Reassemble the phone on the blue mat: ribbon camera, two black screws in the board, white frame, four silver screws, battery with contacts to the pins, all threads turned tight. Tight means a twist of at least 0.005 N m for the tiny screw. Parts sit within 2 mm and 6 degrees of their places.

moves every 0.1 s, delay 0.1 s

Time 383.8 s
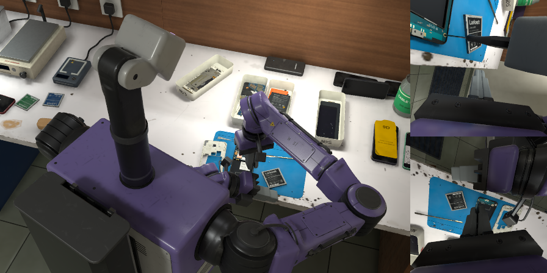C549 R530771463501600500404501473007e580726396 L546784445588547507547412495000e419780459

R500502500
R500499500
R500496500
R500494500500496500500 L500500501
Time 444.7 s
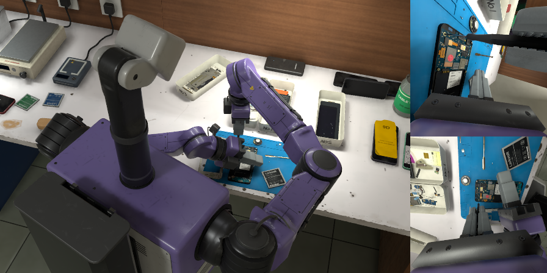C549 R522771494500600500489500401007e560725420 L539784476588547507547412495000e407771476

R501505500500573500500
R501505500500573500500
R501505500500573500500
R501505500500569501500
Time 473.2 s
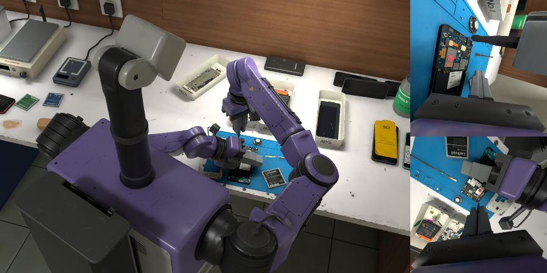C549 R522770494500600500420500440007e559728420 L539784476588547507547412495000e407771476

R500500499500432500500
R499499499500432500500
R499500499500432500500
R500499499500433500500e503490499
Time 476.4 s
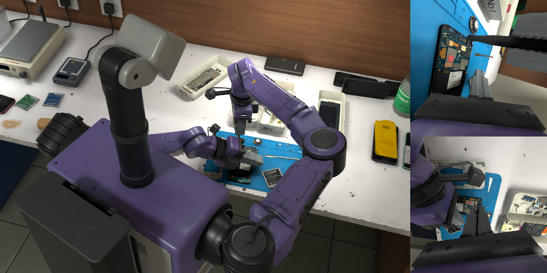C549 R523771494500600500506500600007e562707420 L539784476588547507547412495000e407771475

R500501499500573500500
R499501499500573500500
R499501499500573500500
R499501500500573500500e500514500
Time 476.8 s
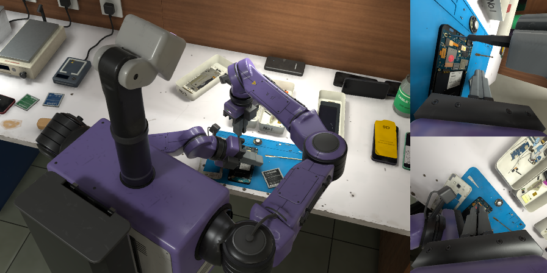C549 R523771494500600500581500559007e562710420 L539784476588547507547412495000e407771475

R499501500500573500500
R499501500500573500500
R499502500500573500500
R499502500500573500500
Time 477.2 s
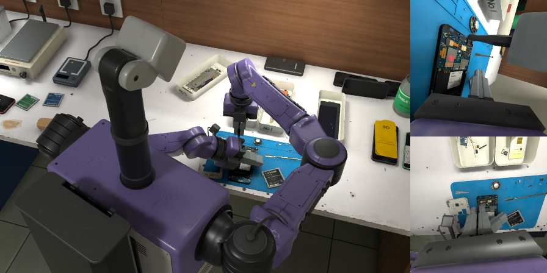C549 R522771494500600500597500475007e562715420 L539784476588547507547412495000e407772476

R499503501500573500500e497519500
R499504501500573500500
R500504501500573500500
R500505501500573500500
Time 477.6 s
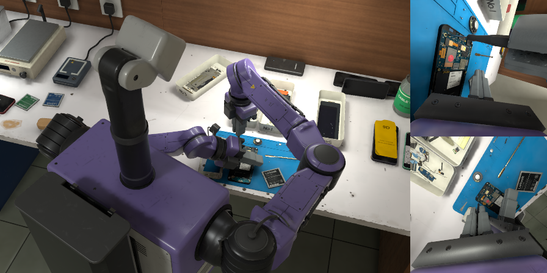C549 R522771494500600500542500409007e562720420 L539784476588547507547412495000e407771476

R500505501500573501500
R500505501500573501500
R501505501500574501500
R501505501500573500500
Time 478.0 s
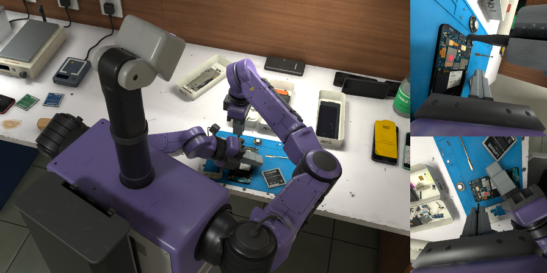C549 R522771494500600501456501410007e560726420 L539784476588547507547412495000e407771476

R501505501499573500500
R501505501500569501500
R501505500500549501500
R501505500500525501500
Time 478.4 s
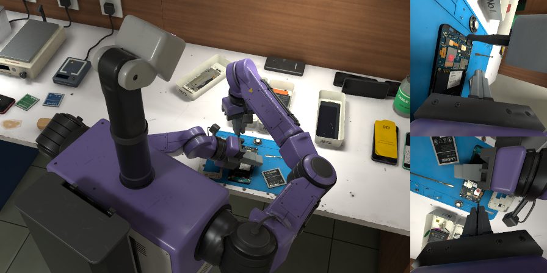C549 R522772494501600500403501477007e558731420 L539784476588547507547412495000e407771476

R500505500
hold
hold
R500502500 L497498500
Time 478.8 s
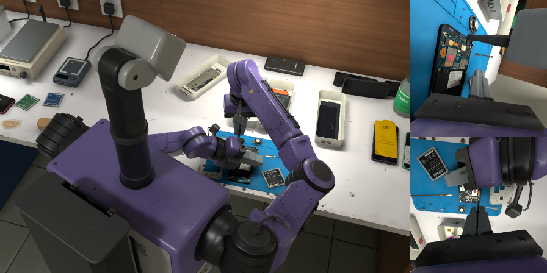C549 R522772494500600500400500499007e558732420 L539784476588547507547412495000e407771476

R500498500 L494496500
R500494500 L492494500
R500490500 L491494500
R503484500 L488492499501499503500
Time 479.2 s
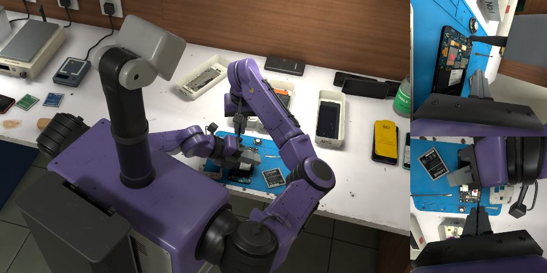C549 R523771494500600500400500499007e558732420 L537783476588547507547412495000e406771476

R507480500 L485491499503499507500
R514472499 L482490499504499510500
R520468496500499500500 L482491500504499511510
R528470486500491500500 L481493501505499512508
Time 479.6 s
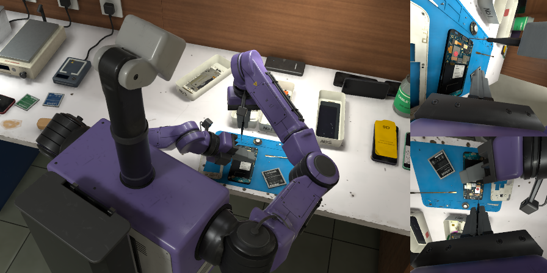C549 R525763494500600500400500498007e559728420 L531780476584553510554416493000e404768479

R534477475500481500500 L480494502506498513504
R539485465500471500500 L478496503506498514500
R542490459500465500500 L478497503506498515518
R543495456499459499500 L480499505506498516500
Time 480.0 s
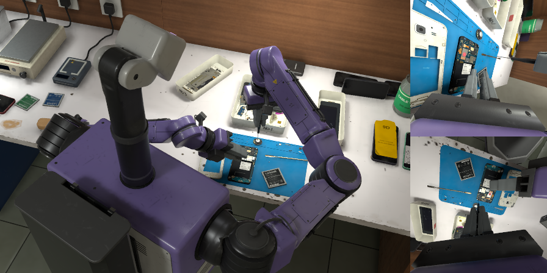C549 R537755486500600501403500475007e569722413 L524778477574565515567426489025e403763484

R543497455499455499500 L481501505507498517514
R543498454499452499500 L483503506507498517500e515486515
R543498454499449500500 L483503505507498517512e516486514
R543497454499447499500 L484504506507498517500
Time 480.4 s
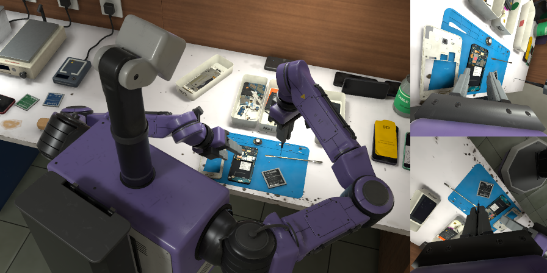C549 R552754470500600501430501429007e582718396 L517778478560577523580442485051e406758490

R543497455500446497500e518487445 L483504506507497517513
R545497456502447491500e514488442 L483504507507497517500
R546497457504449485500e511489436 L483504506507497517508
R546496457506451481500e505491431 L485503506507498517500
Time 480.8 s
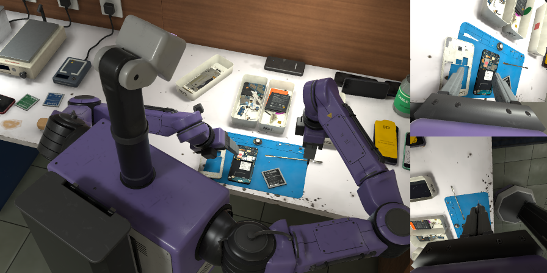C549 R568753454505600504487504401007e589714376 L511780481542585532591461484073e412752495

R545496458507452480500 L487503505506498516509
R544496460507454481500 L488502505506498515500
R542496462507456482500 L488503504506498515503
R536496467507460483500 L490502503505498514500
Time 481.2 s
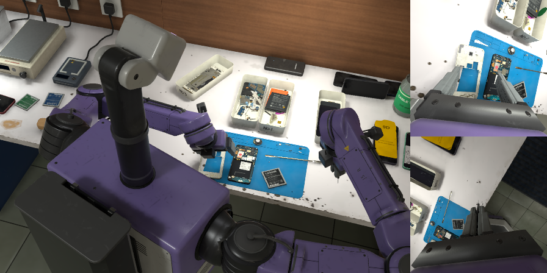C549 R584751440522595521545509411007e589712351 L507781483525589539597480484085e419745499

R531496471506463484500 L492501503505498512504
R523497479505468486500 L493500503504499511500
R517498485504472489500 L493501503504499509500
R510498492503482493500 L495500502502499507500
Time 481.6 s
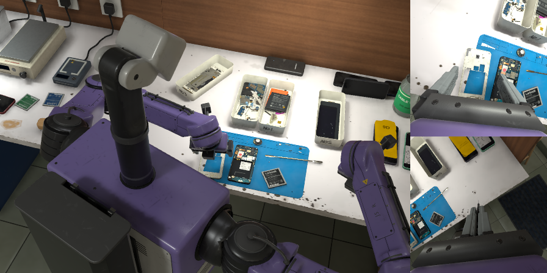C549 R594750430526589538580502440007e581711328 L504781484511589545599496485089e425739502

hold
L499500500500500501500
hold
hold
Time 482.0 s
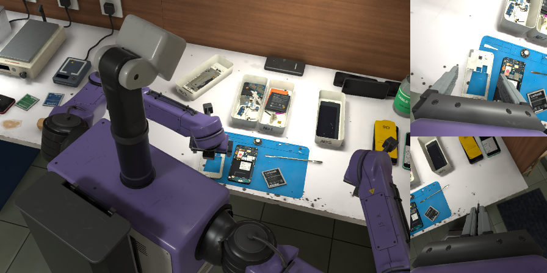C549 R596750429525587543586500450007e578710322 L503781484507588546599500485089e428736502

L501506503500500500496
L502512505500500500492
L502516506
L501516505
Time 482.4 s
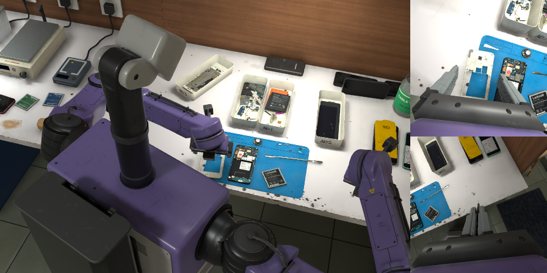C549 R596750429525587543586500449007e578710322 L503784485507588546599500485089e427738502

L500515503
L500513501
hold
hold
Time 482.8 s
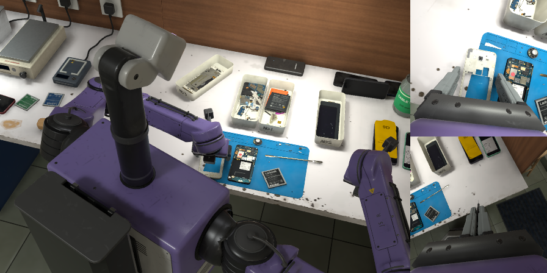C549 R596750429525587543586500449007e578710322 L503789486507588546599500485081e426741501

hold
L500500500
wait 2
L500500500500500500497
hold
L500500500500500500497
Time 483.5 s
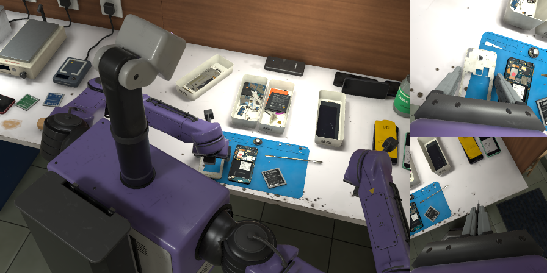C549 R596750429525587543586500449007e578710322 L503789486507588546599500485078e426741501

hold
L500500500500500500497
hold
L500500500500500500497
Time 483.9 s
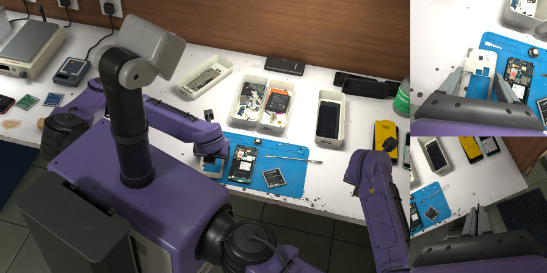C549 R596750429525587543586500449007e578710322 L503789486507588546599500485071e426741501

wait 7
L500493500
L501486500
L506481499
L514483497
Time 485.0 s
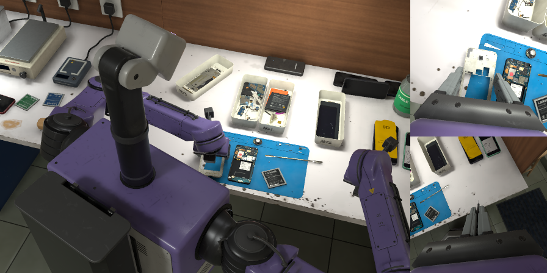C549 R596750429525587543586500449007e578710322 L504786486507588546599500485071e426740501

L526489495500501500500
L535495493500503500500e532502492
L537499492500505500500
L534501492500506500500
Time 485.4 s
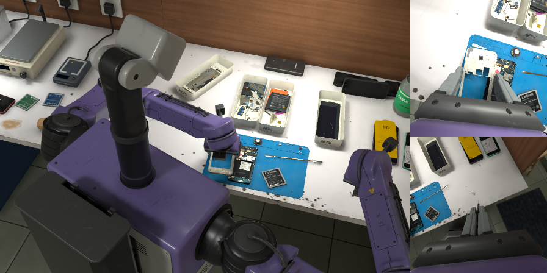C549 R596750429525587543586500449007e578710322 L513783484508588546599500483071e434738500

L523505495500506500500
L513508497500505499500
L504508499
hold
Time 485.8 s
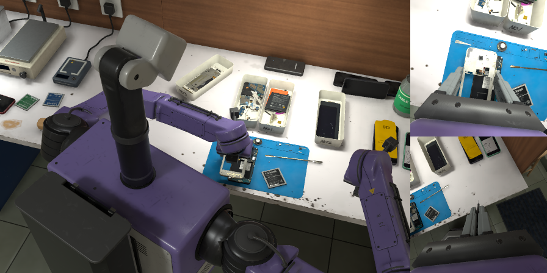C549 R596750429525587543586500449007e578711322 L521785482511588545597500477071e441740497

L500501500
hold
hold
L507501498
L513502497
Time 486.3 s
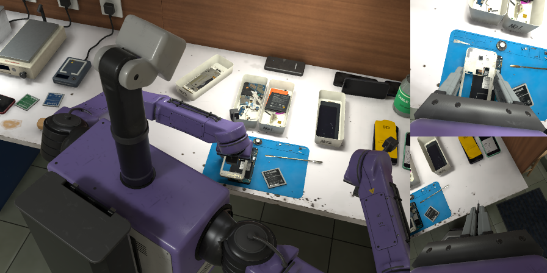C549 R596750429525587543586500449007e578711322 L521785482511588545597500476071e441741497

L516505496500501500500
L513506497
L508506498
L503504499
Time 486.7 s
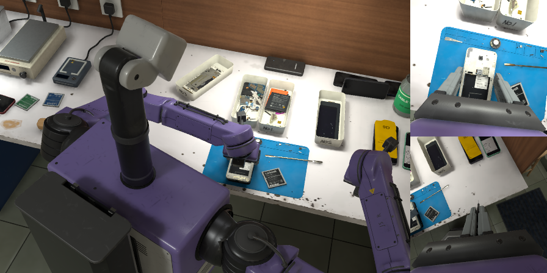C549 R596750429525587543586500449007e578711322 L526787481511588545597500475071e445741495

hold
L500502500
hold
L500502500
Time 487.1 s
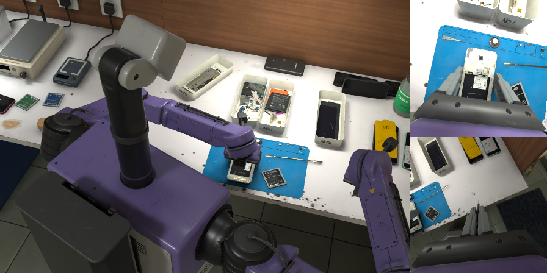C549 R596750429525587543586500449007e578711322 L526788481512588545597500475071e445742495

hold
L500502500
hold
hold
L500500500
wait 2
L500500500500500500511
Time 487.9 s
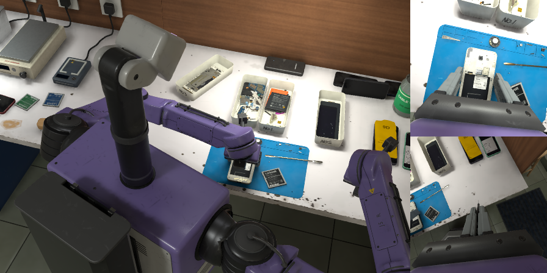C549 R596750429525587543586500449007e578711322 L526788481512588545597500475071e445742494

hold
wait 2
L500499500
L500497500
L500495500
